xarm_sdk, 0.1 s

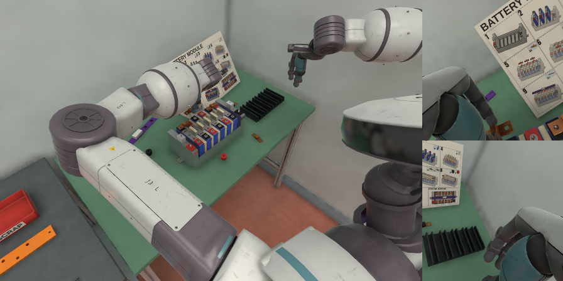R 637 -338 300, -1 0 -100, 84 -54 0, 21, tips 21 37 154, 34 79 155, 9 79 155. L 832 30 175, 1 0 -100, -94 -34 -1, 4, tips 21 -41 153, 24 -76 155, 9 -55 79. Base. Camera 101 331 850, 58 -32 -75, -50 -87 -2
right.set_servo_cartesian([637.5, -338.0, 300.5, -179.8, 0.4, 57.1])
right.set_gripper_position(151)
right.move_thumb(21.5, 37.4, 153.8)
right.move_index(33.8, 79.0, 154.9)
right.move_middle(8.7, 79.0, 155.0)
left.set_servo_cartesian([831.7, 30.2, 175.4, -179.5, -0.2, -69.9])
left.set_gripper_position(28)
left.move_thumb(20.6, -40.9, 152.9)
left.move_index(23.7, -75.5, 154.6)
left.move_middle(8.6, -55.0, 78.8)
base.move(0.0, 0.0, 0.0)

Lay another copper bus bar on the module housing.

right.set_servo_cartesian([637.4, -337.7, 299.9, -179.7, 0.3, 57.1])
right.set_gripper_position(152)
right.move_thumb(21.3, 37.5, 153.8)
right.move_index(33.8, 78.8, 154.9)
left.set_servo_cartesian([822.9, 0.6, 163.4, -179.5, -0.2, -70.9])
left.set_gripper_position(0)
left.move_thumb(23.0, -55.3, 148.4)
left.move_index(25.7, -62.0, 150.1)
left.move_middle(8.6, -55.1, 78.8)
base.move(-0.2, 0.1, 0.0)
